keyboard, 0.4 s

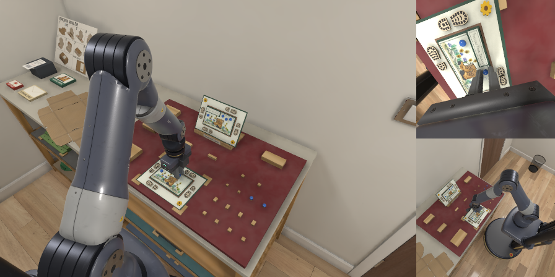R -118 723 567, 0 100 1, 59 0 81, 15. Base. Camera 764, -1 69 72, 100 1 0

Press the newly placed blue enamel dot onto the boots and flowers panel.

> a4 r12 s4
